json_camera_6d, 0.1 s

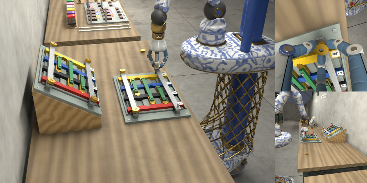R 98 -129 1655, 0 86 50, 80 30 -52, 23, tips 0 -18 146, 18 10 146, -17 11 146. Base. Camera 784, 0 -86 -51
{"arm": {"position": [0.098, -0.129, 1.655], "rotation": [0.603, -0.401, 0.689, 0.797, 0.304, -0.521], "gripper": 0.023, "thumb": [0.000, -0.018, 0.146], "index": [0.018, 0.010, 0.146], "middle": [-0.017, 0.011, 0.146]}, "base": [0.000, 0.000, 0.000]}

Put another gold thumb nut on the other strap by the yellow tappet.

{"arm": {"position": [0.099, -0.127, 1.655], "rotation": [0.921, -0.200, 0.333, 0.389, 0.460, -0.798], "gripper": 0.008, "thumb": [0.000, -0.002, 0.138], "index": [-0.001, -0.003, 0.135], "middle": [0.001, -0.002, 0.136]}, "base": [0.000, 0.000, 0.000]}
